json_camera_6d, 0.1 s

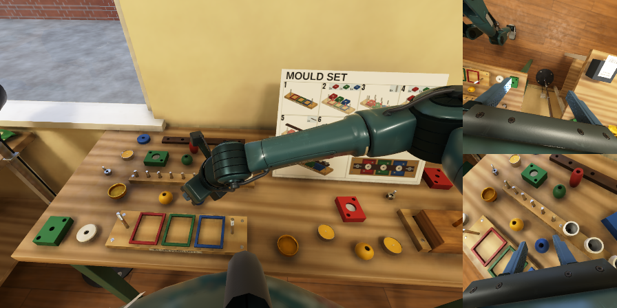R -87 86 542, -42 34 84, 66 -53 54, 51. L -556 69 206, 0 71 70, -100 -4 4, 110. Base. Camera 503, 0 -72 -70
{"right": {"position": [-0.087, 0.086, 0.542], "rotation": [-0.626, -0.780, 0.004, 0.659, -0.527, 0.537], "gripper": 0.051}, "left": {"position": [-0.556, 0.069, 0.206], "rotation": [-0.053, 0.699, -0.713, -0.999, -0.038, 0.037], "gripper": 0.110}, "base": [0.000, 0.000, 0.000]}

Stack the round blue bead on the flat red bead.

{"right": {"position": [-0.086, 0.094, 0.549], "rotation": [-0.626, -0.780, 0.004, 0.659, -0.527, 0.536], "gripper": 0.051}, "left": {"position": [-0.556, 0.069, 0.206], "rotation": [-0.053, 0.699, -0.713, -0.999, -0.038, 0.037], "gripper": 0.110}, "base": [0.000, 0.000, 0.000]}
